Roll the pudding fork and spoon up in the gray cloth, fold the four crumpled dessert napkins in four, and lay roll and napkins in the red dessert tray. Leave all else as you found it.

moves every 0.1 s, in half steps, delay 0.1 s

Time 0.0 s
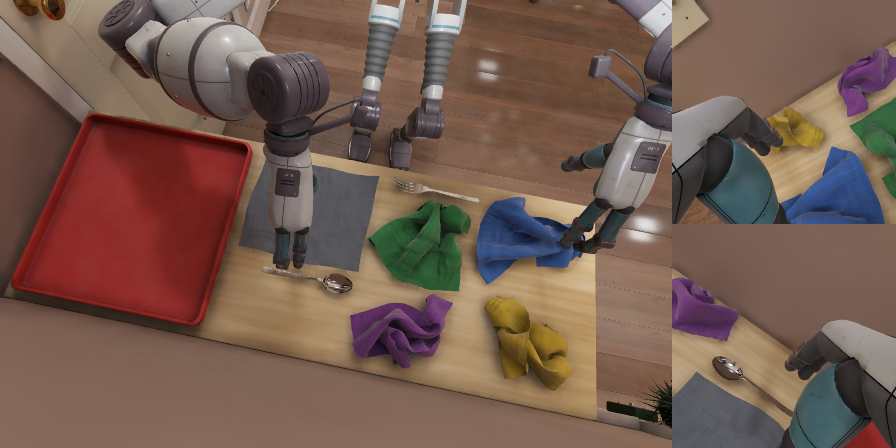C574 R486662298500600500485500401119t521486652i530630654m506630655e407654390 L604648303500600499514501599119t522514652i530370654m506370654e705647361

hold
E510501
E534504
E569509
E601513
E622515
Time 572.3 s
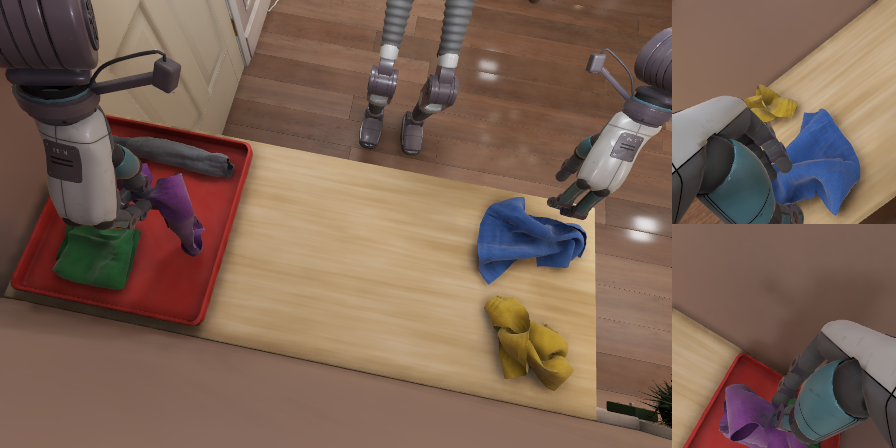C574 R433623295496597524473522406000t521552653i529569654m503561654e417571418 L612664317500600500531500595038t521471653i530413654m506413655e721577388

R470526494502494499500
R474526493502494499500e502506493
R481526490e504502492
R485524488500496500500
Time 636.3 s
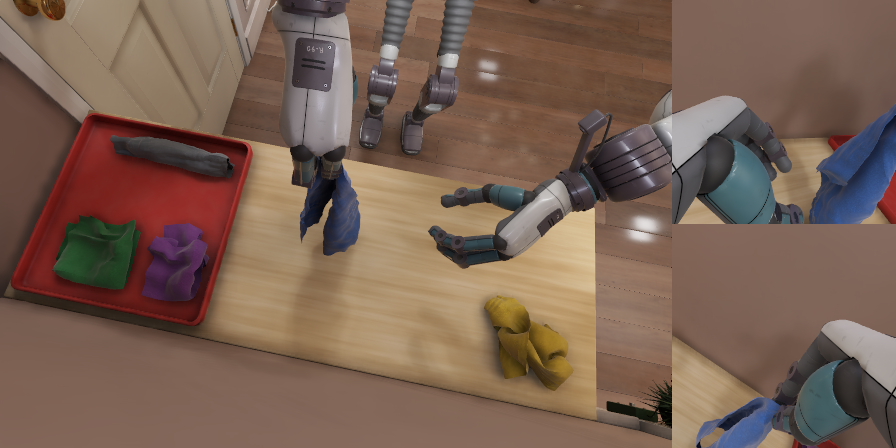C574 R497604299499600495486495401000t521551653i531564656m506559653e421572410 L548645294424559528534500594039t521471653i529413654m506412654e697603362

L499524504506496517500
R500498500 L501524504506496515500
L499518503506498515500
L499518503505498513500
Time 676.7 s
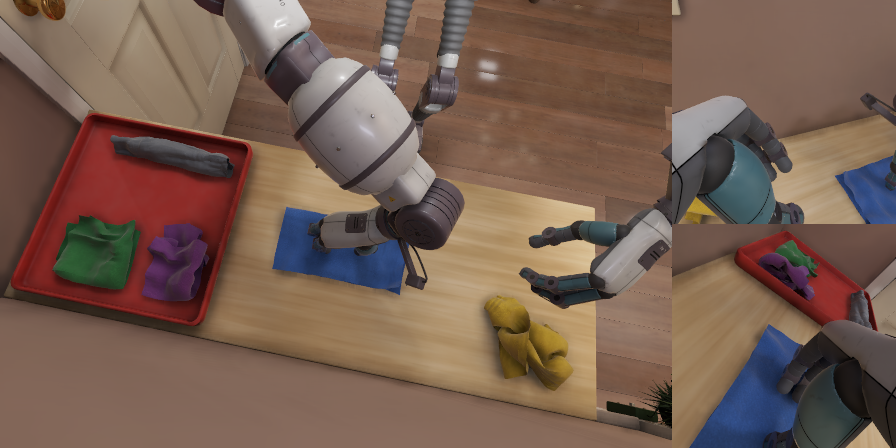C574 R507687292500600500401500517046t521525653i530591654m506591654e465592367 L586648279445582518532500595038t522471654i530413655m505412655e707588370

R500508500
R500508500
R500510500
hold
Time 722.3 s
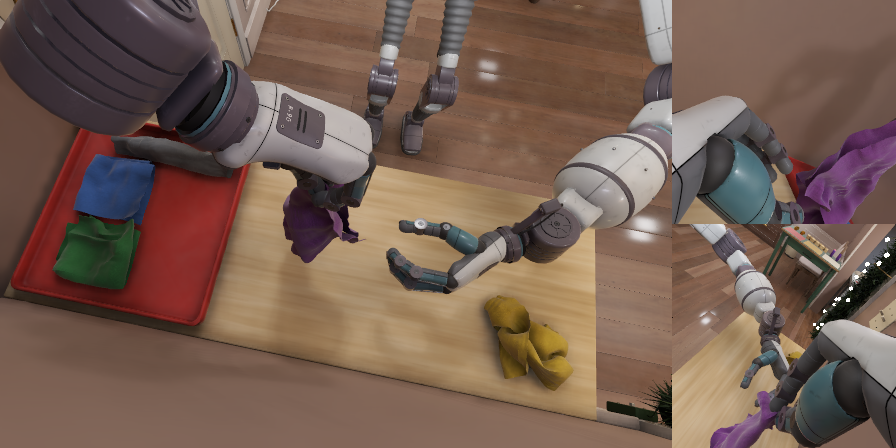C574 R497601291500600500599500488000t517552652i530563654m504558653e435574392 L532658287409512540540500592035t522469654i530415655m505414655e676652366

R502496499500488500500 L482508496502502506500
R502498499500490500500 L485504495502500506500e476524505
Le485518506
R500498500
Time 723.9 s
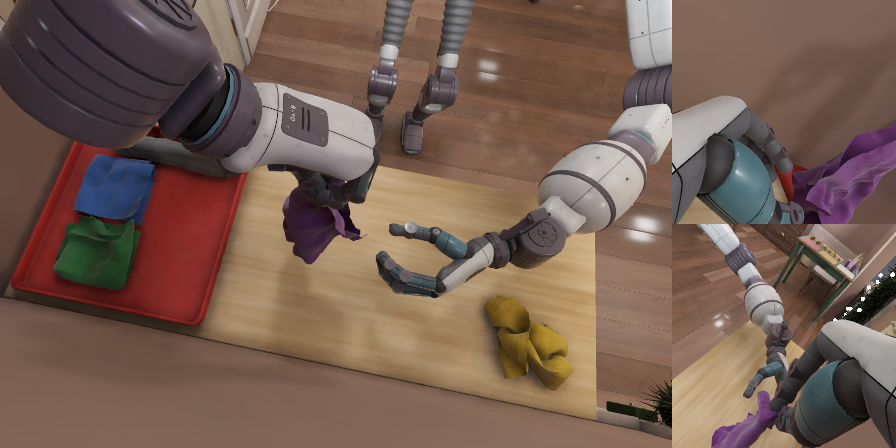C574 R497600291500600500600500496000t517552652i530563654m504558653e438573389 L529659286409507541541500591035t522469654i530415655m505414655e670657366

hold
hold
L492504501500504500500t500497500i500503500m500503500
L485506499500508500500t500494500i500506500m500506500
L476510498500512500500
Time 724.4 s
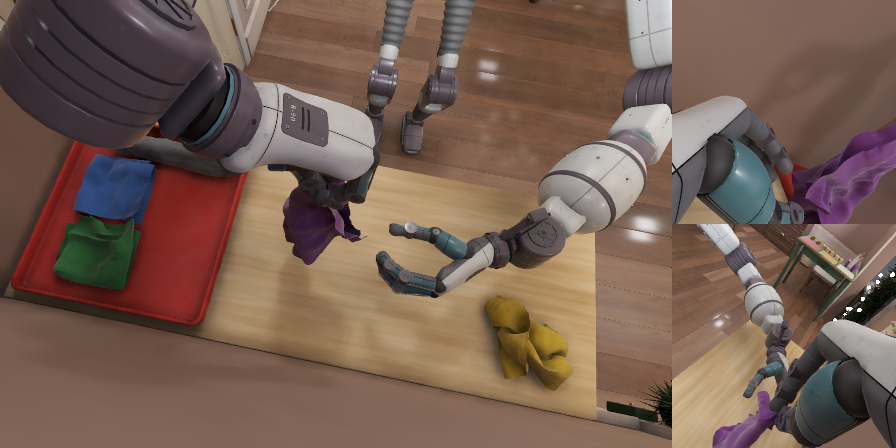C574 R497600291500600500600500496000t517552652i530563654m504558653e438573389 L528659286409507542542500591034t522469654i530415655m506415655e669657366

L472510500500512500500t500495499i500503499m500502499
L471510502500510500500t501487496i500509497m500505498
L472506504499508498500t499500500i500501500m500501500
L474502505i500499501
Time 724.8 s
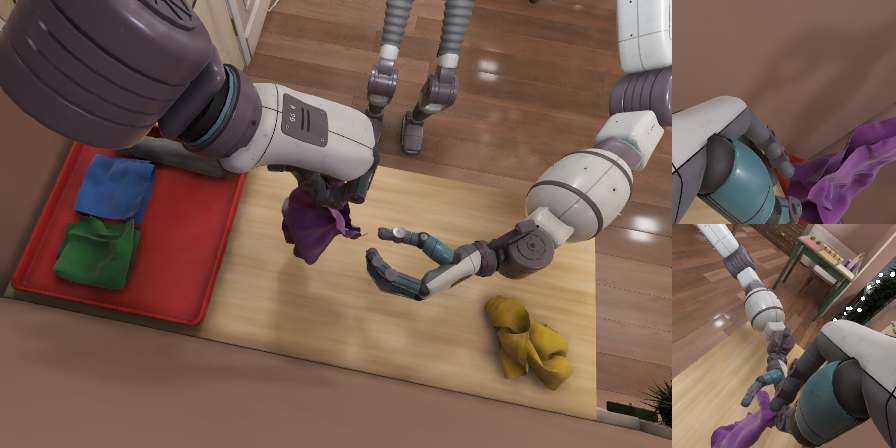C574 R497600291500600500600500496000t517552652i530563654m504558653e438573389 L523661286413506549549500587020t522461653i530422654m506420654e662659364

L474500510t499506502
L473500512
L472500517
L473500519
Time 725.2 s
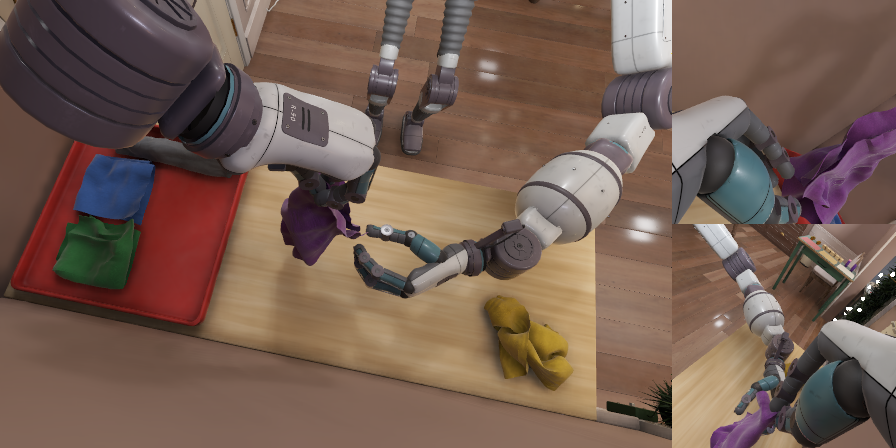C574 R497600291500600500600500496000t517552652i530563654m504558653e438573389 L518661288414507550550500586022t521463653i530421655m506421654e658659363

L475500518e495498498
L482498515e497496497
L487496511e499496496
L492490507
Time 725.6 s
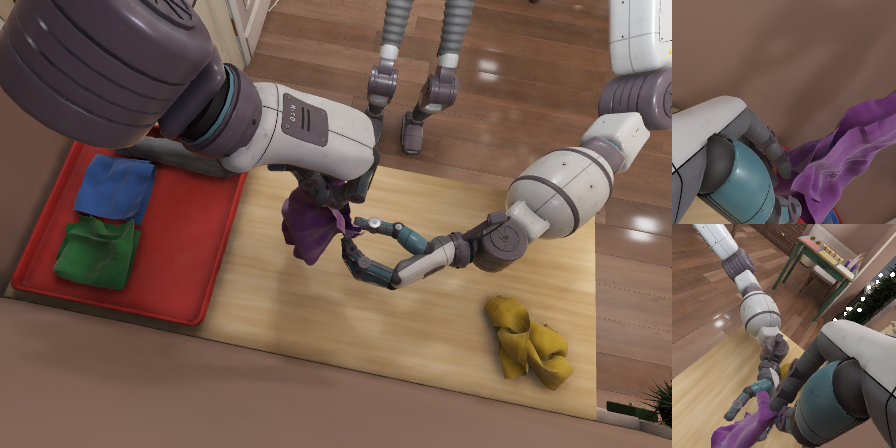C574 R497600291500600500600500496000t517552652i530563654m504558653e438573389 L513661291414507550550500586022t521463653i530421655m506421654e657659362

L495486504
L498480501
L500482500
L500488500
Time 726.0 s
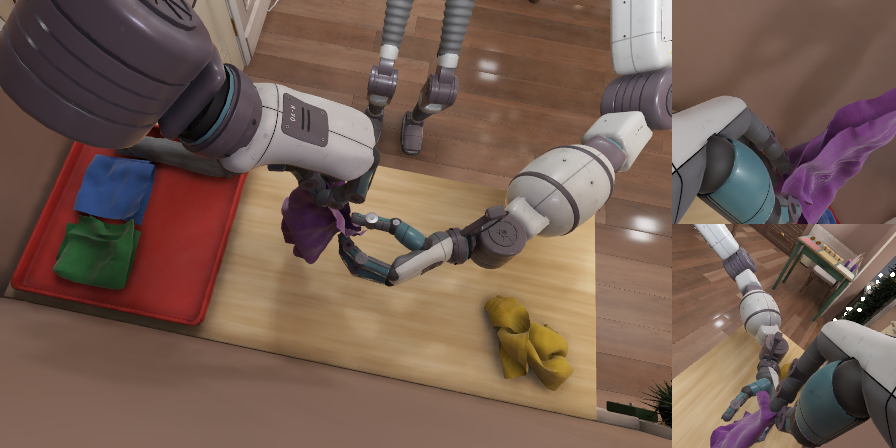C574 R497600291500600500600500496000t517552652i530563654m504558653e438573389 L512659292414507550550500586022t521463653i530421655m506421654e657657361

L500496500
hold
hold
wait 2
L500514500
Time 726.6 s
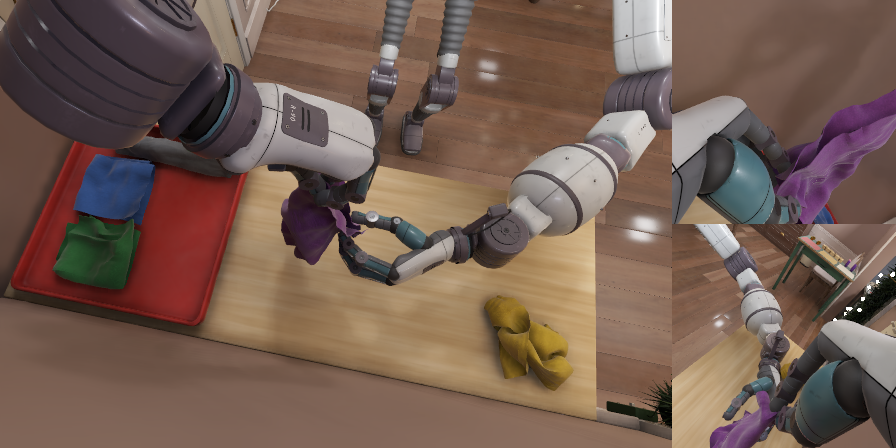C574 R497600291500600500600500496000t517552652i530563654m504558653e438573389 L512657292414507550550500586022t521463653i530421655m506421654e658656361

L500528500501500502500
L498536501
L498528501
L500516506
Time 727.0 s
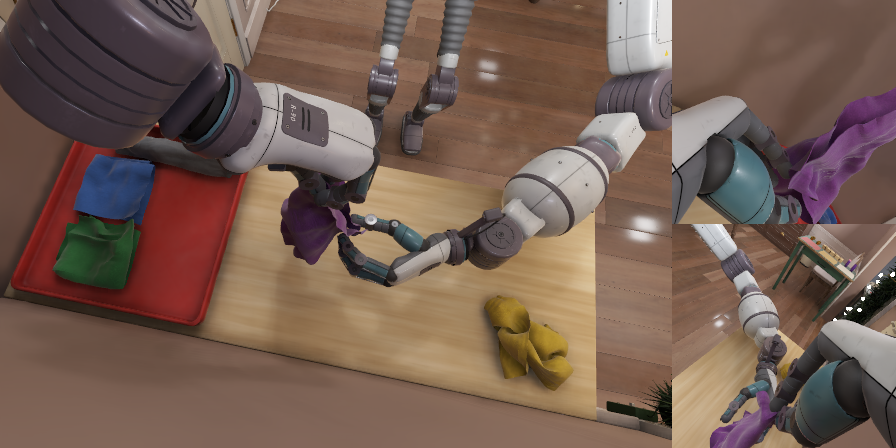C574 R497600291500600500600500496000t517552652i530563654m504558653e438574389 L511662292414507550550500586022t521463653i530421655m506421655e656660363

R500500500 L502506512
L504500516e515494501
L502496516e517492500
L502494512e513494500
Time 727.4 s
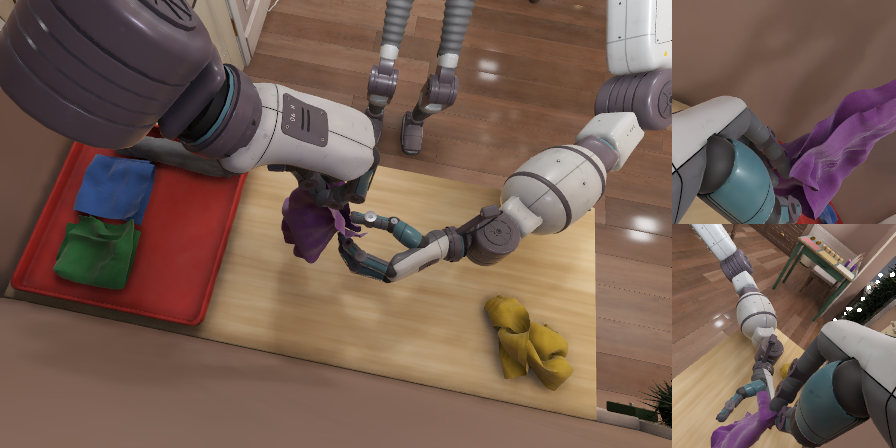C574 R497600291500600500600500496000t517552652i530563654m504558653e438573389 L512664294414507550550500586022t521463653i530421655m506421655e657661364

L501488508e508494499
L501486502e508492497
L501486502e505492496
L501492502e504496499
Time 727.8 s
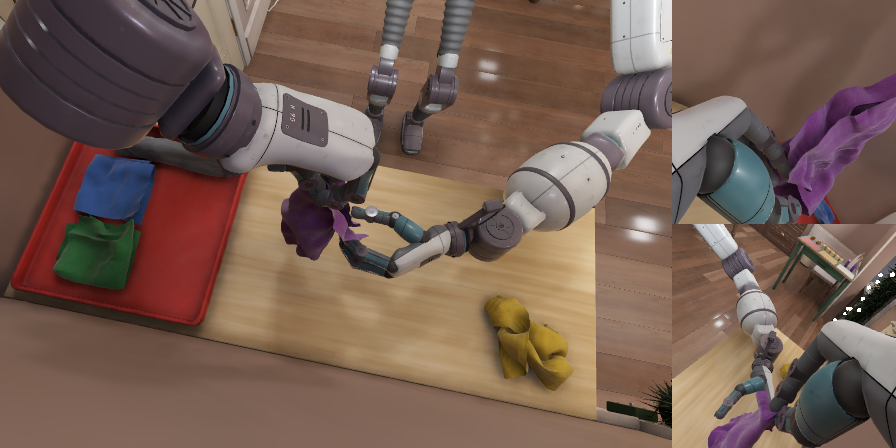C574 R497600291500600500600500496000t517552652i530563654m504558653e438573389 L512661296414507550550500586022t521463653i530421655m506421655e659659364

hold
hold
hold
hold
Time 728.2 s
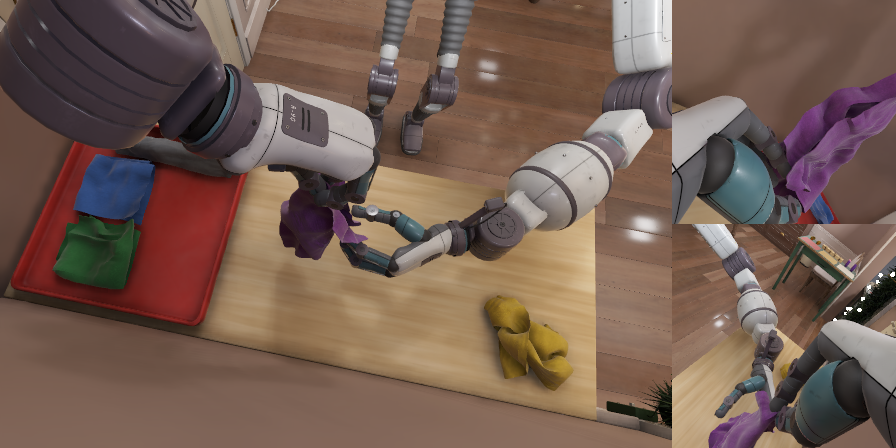C574 R497600291500600500600500496000t517552652i530563654m504558653e438574389 L512660296414507550550500586022t521463653i530421655m506421655e659659363

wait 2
L498496501
L496492501502500499500
L494488500
L494488500
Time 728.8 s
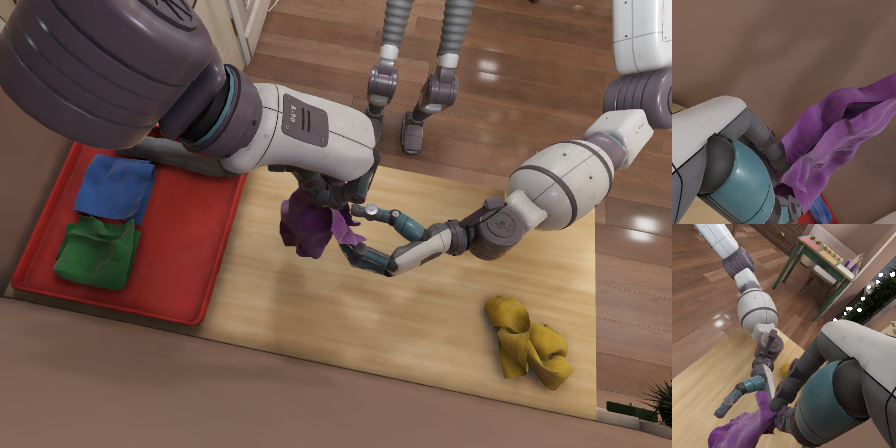C574 R497600291500600500600500496000t517552652i530563654m504558653e438574389 L511659296414506550550499586022t521463653i530421655m506421655e659658363

L494488500
L496490499
hold
L500498500
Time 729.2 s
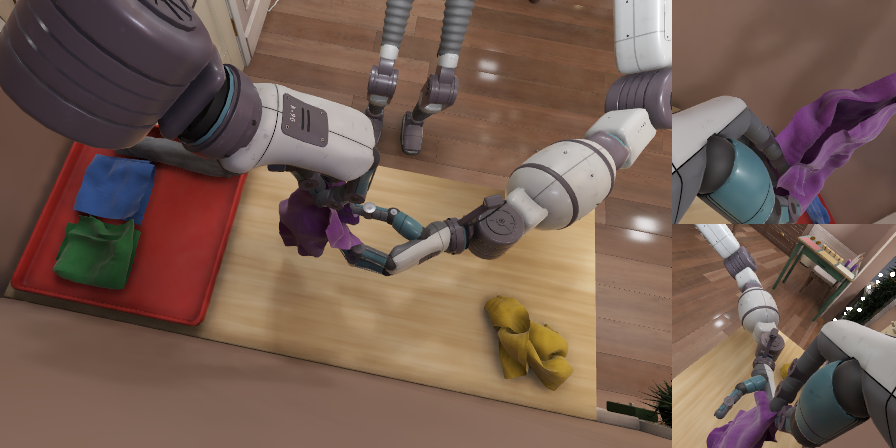C574 R497600291500600500600500496000t517552652i530563654m504558653e438573389 L510657296414506550550500586022t521463653i530421655m506421655e659657362

hold
hold
hold
hold
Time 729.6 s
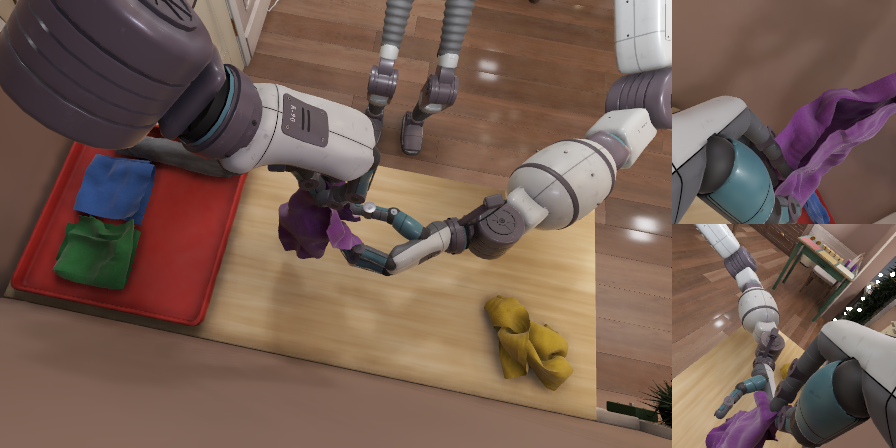C574 R497600291500600500600500496000t517552652i530563654m504558653e438573389 L510657296414506550550500586022t521463653i530421655m506421655e659657362

hold
hold
hold
hold
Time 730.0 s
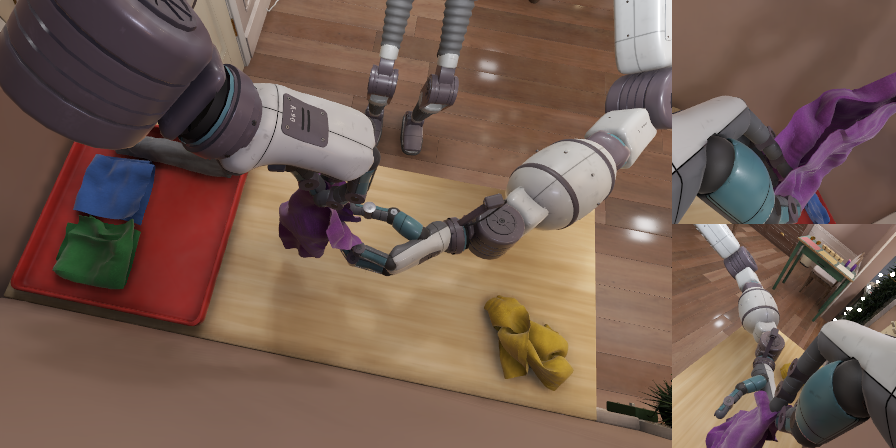C574 R497600291500600500600500496000t517552652i530563654m504558653e438573389 L510657296414506550550500586022t521463653i530421655m506421655e659657362

hold
hold
hold
hold
Lt500497500i500502500m500502500
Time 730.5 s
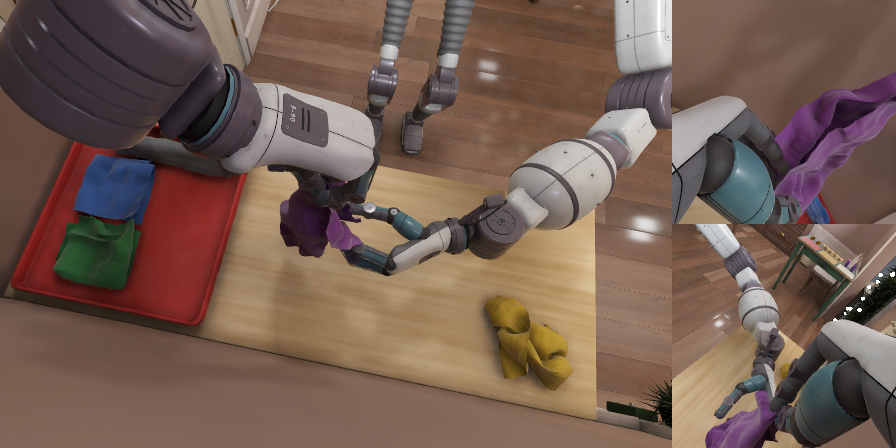C574 R497600291500600500600500496000t517552652i530563654m504558653e438573389 L510657296414506550550499586022t521463653i530421655m506421655e659657362

Lt500494500i500505500m500505500
Lt500494500i500505500
Lt500494500i500506500m500505500
Lt500495500i500506500m500505500
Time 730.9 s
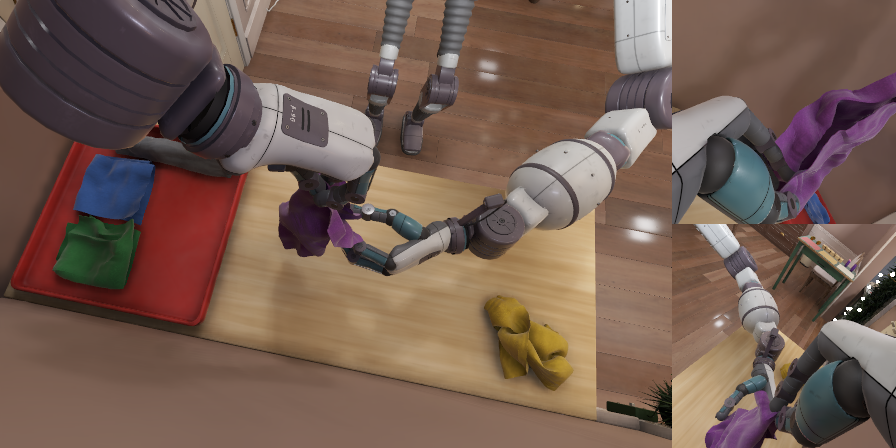C574 R497600291500600500600500496000t517552652i530563654m504558653e438573389 L510657296414506550550499586012t521458653i530425655m506425655e659657362

Lt500495500i500506500m500505500
Lt500495500i500506500m500505500
Lt500495500i500506500m500505500
Lt500495500i500506500m500505500
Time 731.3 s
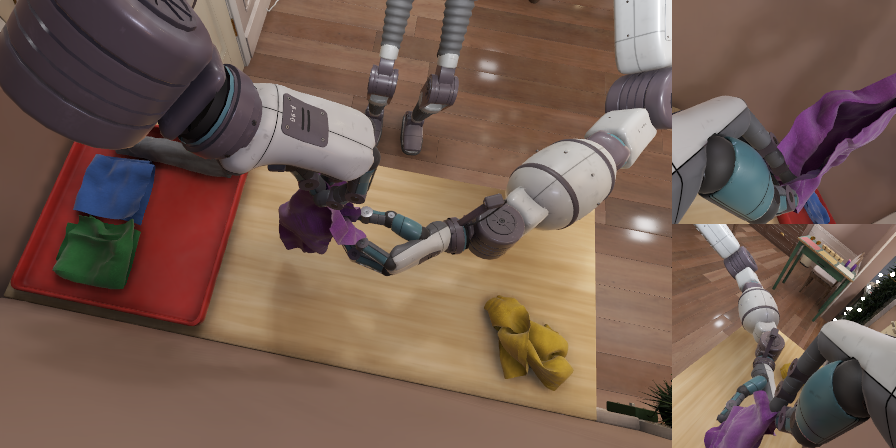C574 R497600291500600500600500496000t517552652i530563654m504558653e438573389 L510657296414506550550500586000t522452654i530432655m506431655e659657362

Lt500494500i500507499m500506500
Lt500493499m500506499
Lt501491497i500508497m500503498
Lt502477491i499517493m501507496
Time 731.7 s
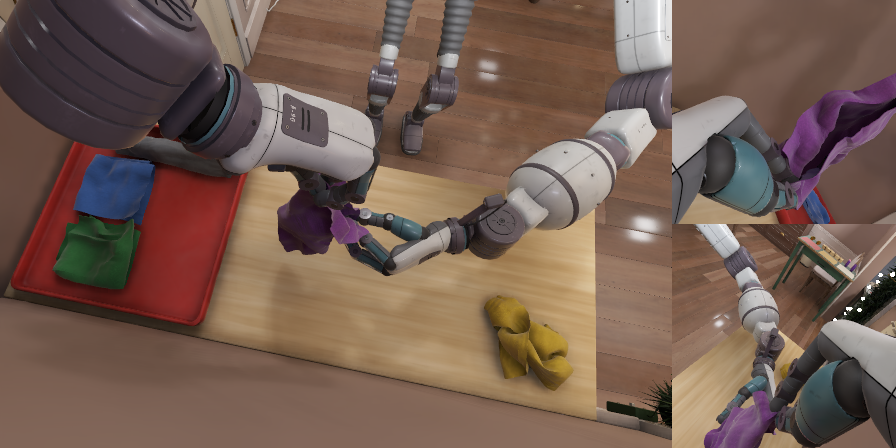C574 R497600291500600500600500496000t517552652i530563654m504558653e438573389 L510657296414506550550500586000t521451655i530434656m505436655e659657362

Lt504465484i498525489m501510494
Lt505461482i497528487m501512494
hold
hold
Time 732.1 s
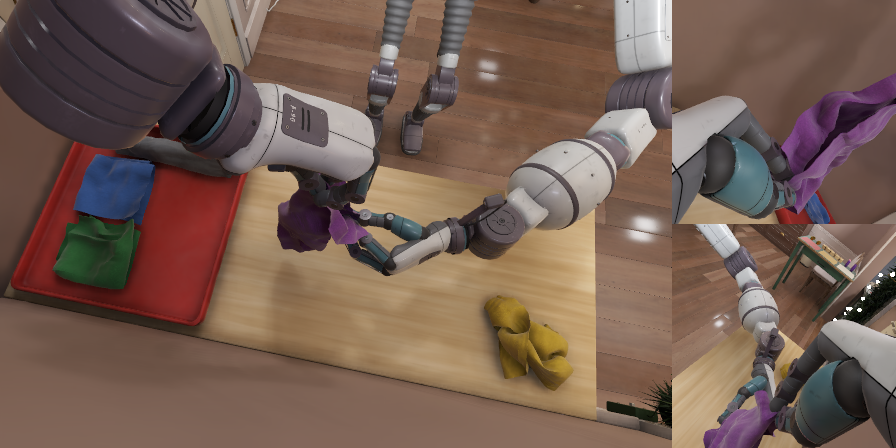C574 R497600291500600500600500496000t517552652i530563654m504558653e438573389 L510657296414506550550499586000t520449654i531436655m504438654e659657362

hold
Lm503510495
hold
hold
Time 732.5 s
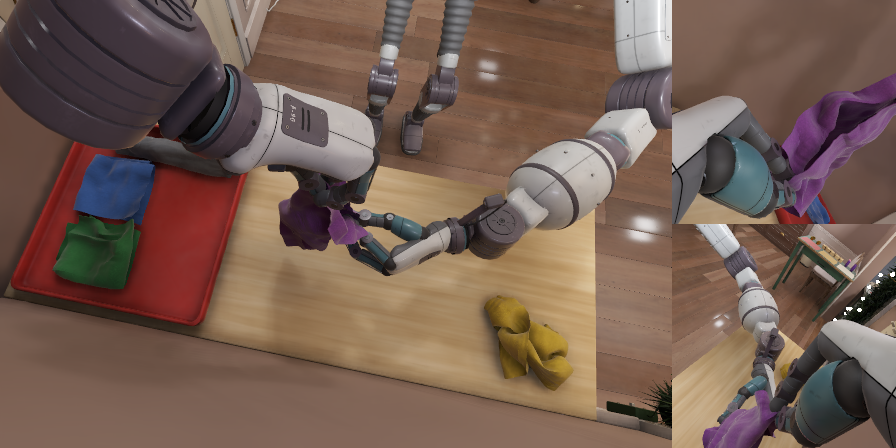C574 R497600291500600500600500496000t517552652i530563654m504558653e438573389 L510657296414506550550499586000t520449654i531436655m505438654e659657362

hold
hold
hold
hold
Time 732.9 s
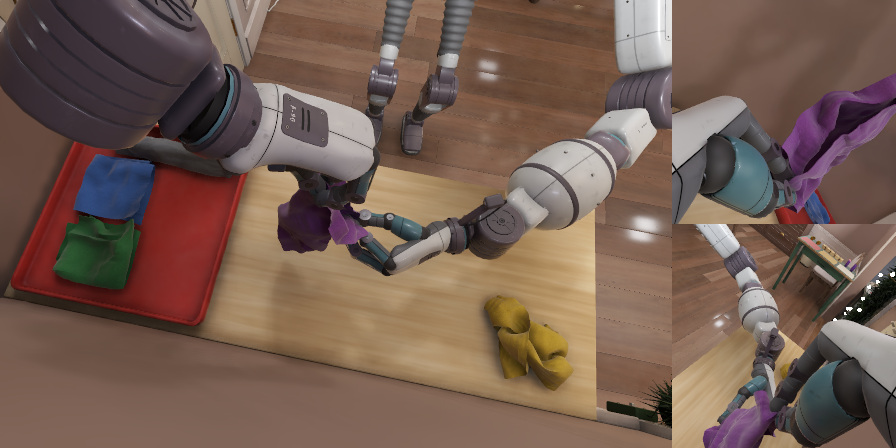C574 R497600291500600500600500496000t517552652i530563654m504558653e438573389 L510657296414506550550500586000t520449654i531436655m507438654e659657362

hold
hold
hold
hold
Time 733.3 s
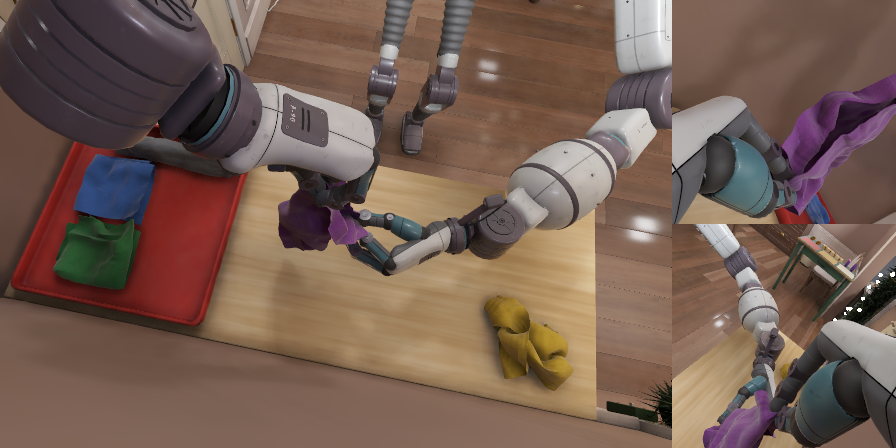C574 R497600291500600500600500496000t517552652i530563654m504558653e438573389 L510657296414506550550500586000t520449654i531436655m507438654e659657362

hold
R496502501500502500500 L508492499498498494500
R492506503500504500500 L516482498494498489500
R488508507500508500500 L527474499490498484500
R486508507500508500500 L532472499489498483500
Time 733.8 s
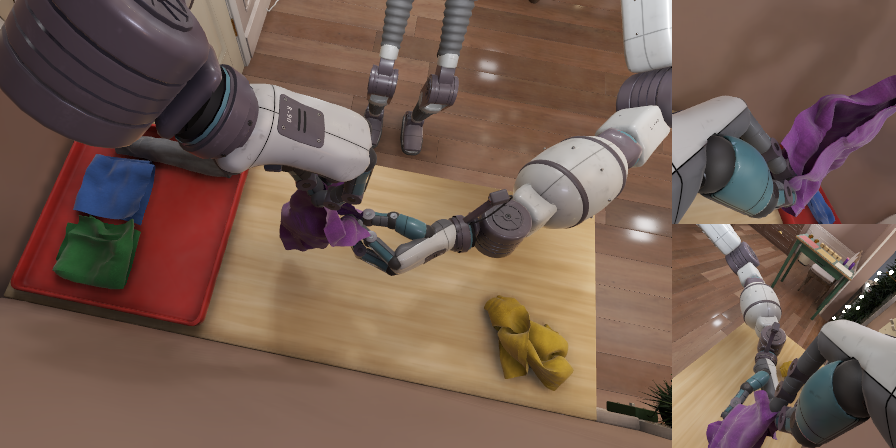C574 R496601291500600500600500494000t517552652i530563654m504558653e437574390 L512655296414511549549500587000t520449654i531436655m507438654e662653360

R484508508500510500500 L535468498491496480500
R484510508500510500500 L537466495491496480500
R482512509500512500500 L539466496488496479500e549390478
R482512509499510498500 L540464498487496477500e546380479
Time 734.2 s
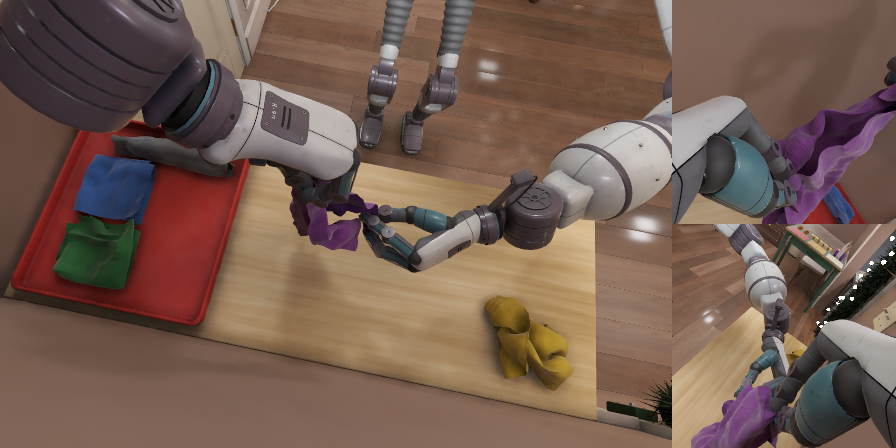C574 R493603293499600500599501487000t517552652i530563654m504558653e433575394 L520649295415526545547499588000t520449654i531436655m507438654e672637356

R482512509499512498500 L539460496487496475500
R483512511500512500500 L539460496487496475500
R484514510500512500500e481498524 L537460497486496473500e519426495
R486514507500512500500 L535460498488496473500e517360494
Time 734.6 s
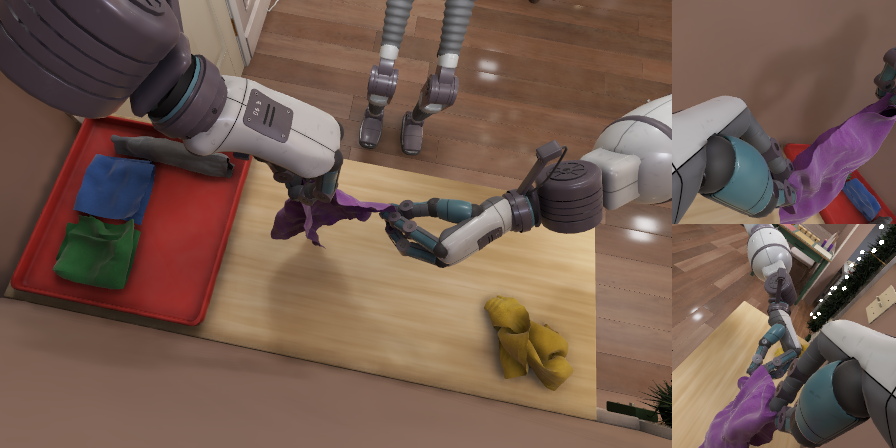C574 R489605295500600500598500479000t518552652i530563654m504557653e429577398 L528642294419543539544500590000t521449654i531436655m507439654e681614353

R490516508500514500500 L527462499488496473500
R488516507500514500500 L528452494486494473500
R490516508499512498500 L523450498487494471500
R495516508499512498500 L513456502488494473500
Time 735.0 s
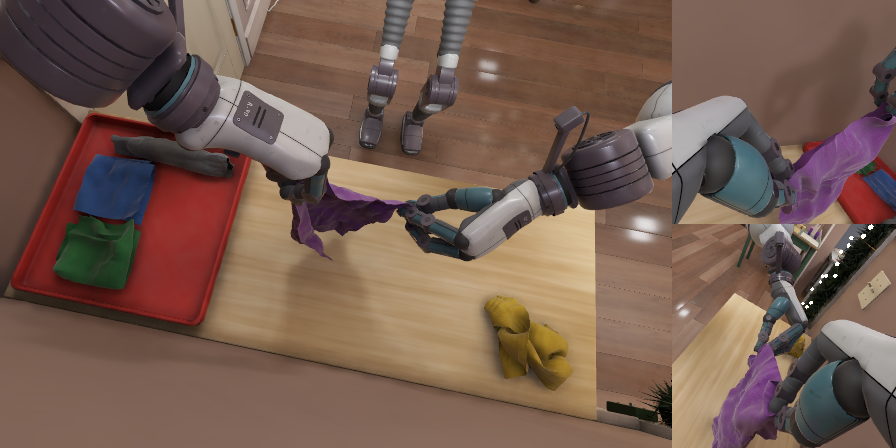C574 R487609296500600500595500470000t518552652i530563654m504557653e426577403 L533635293426559533541501591000t521448654i531436655m507439654e683589353

R499520504500512500500 L503462501490496472500
R501524502502514499500 L497458499490496472500e460386508
R501530502504514499500 L492458501490496472500e455386512
R499534504505514496500 L489454504489494470500e454398513
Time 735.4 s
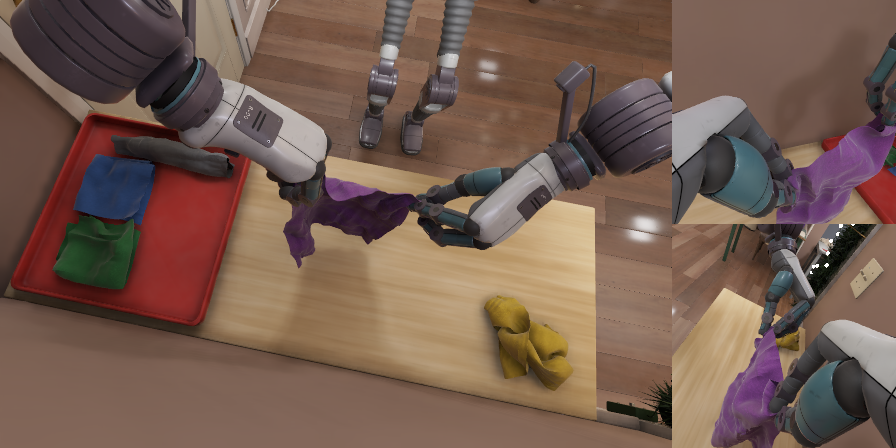C574 R487613297501600501592500462000t518552652i530563654m504557653e423579406 L534627294437573526538500593000t521448654i531436655m507439653e678564355

R499536504505516496500 L487452505489494470500e457424510
R501538504507516495500 L486450503488494468500e460444506
R503540501509516495500 L488452502489494470500e457450505
R504540501509514495500 L486452503489494470500e457454505
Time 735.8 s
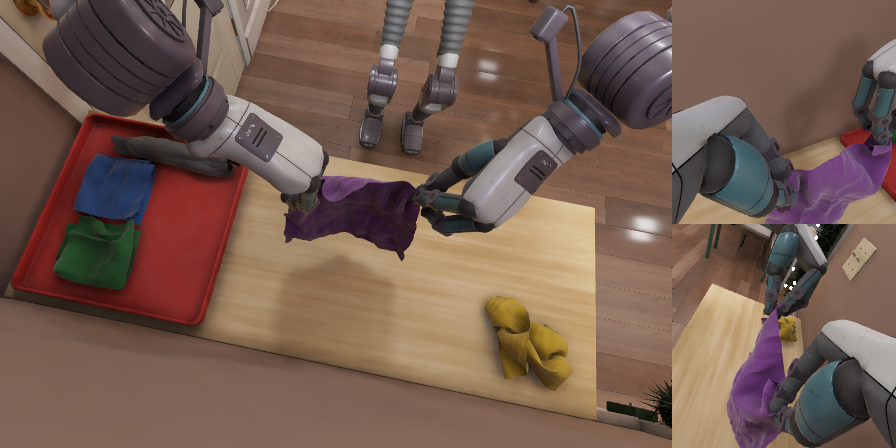C574 R487620298504600505588499452000t518552652i530563654m504557653e421581408 L532618294453586518534499594000t521448654i531436655m507440653e670548357

R503540501507514495500 L484454504490496472500e458464501
R501538504507514495500 L485458506490496474500e456466501
R501534502507514495500 L486462503491496476500e460474500
R501530504507512495500 L487470505492496477500e463484497
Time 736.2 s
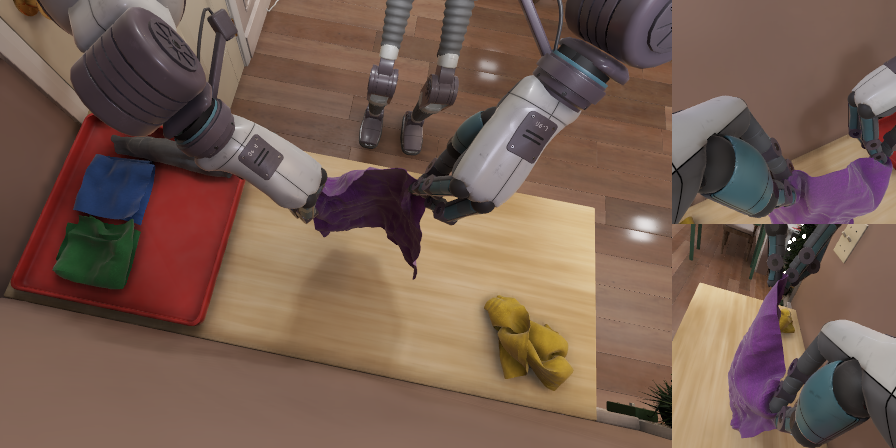C574 R488628299508599510582499443000t518552652i530564654m504557653e420584409 L530609294469594510530500595000t521448654i531436655m507440653e662540357

R500524500505508496500 L490474502494496483500e469488496
R502518499504506499500 L494478500495498487500
R502512499502504499500 L498488501
L499496503499500496500
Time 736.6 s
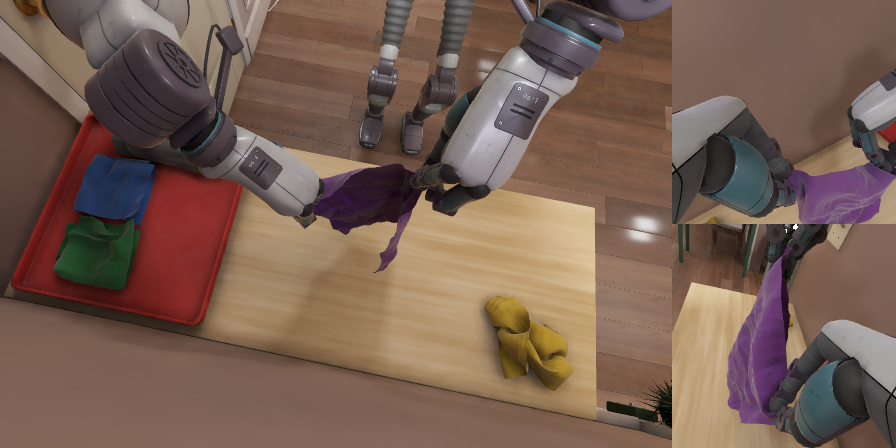C574 R488633299511599513579500439000t518552652i530564654m504557653e420586410 L529604295479598506528500596000t521448654i531436655m507440653e656537357

hold
hold
hold
hold
